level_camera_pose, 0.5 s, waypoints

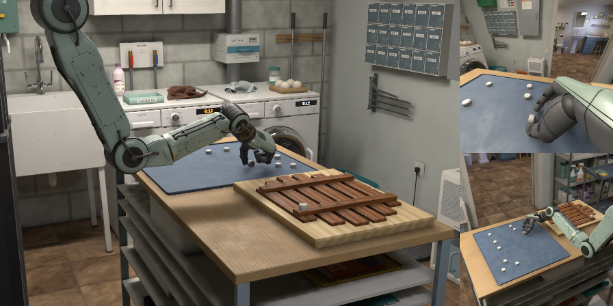R 77 538 1859, -20 83 52, 93 -1 36, 17, tips 20 31 149, 20 82 150, 8 52 89, -13 48 79. Base. Camera 568, 0 27 96, 100 0 0
R519634715480583552593499536017t500500500i500500500m500500500r500500500 B500500500

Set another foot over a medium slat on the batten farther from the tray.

R519637715480583552593499536018
